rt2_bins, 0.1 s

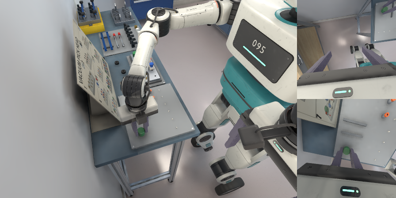R 520 -16 29, 0 0 -100, -100 -9 0, 29. L 340 275 249, 0 0 -100, 0 -100 0, 128. Base. Camera 568 323 653, -16 -60 -78, -95 30 -4

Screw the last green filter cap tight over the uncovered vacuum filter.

0 128 126 144 128 128 128 215 128 128 128 128 128 128 0 128 128 128
